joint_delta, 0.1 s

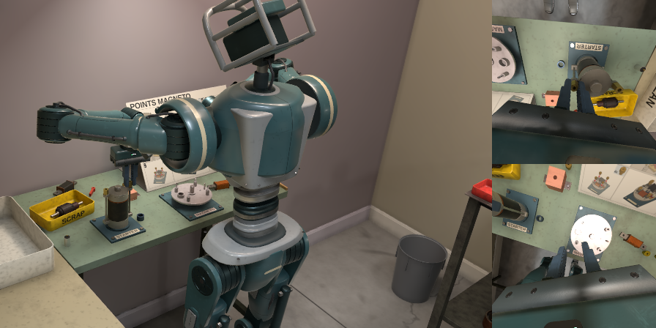R joints 89 30 -105 127 -117 72 71, 358 -46 1008, 25 15 -96, 51 -86 0, 30. L joints 86 43 -105 115 -101 75 -114, 390 156 973, 0 0 -100, 14 99 0, 12. Torso joints 509. Base. Camera -1000 973 1891, 65 -61 -46, -64 -76 11

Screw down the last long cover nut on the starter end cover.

L509499492500505495231488 B500500500
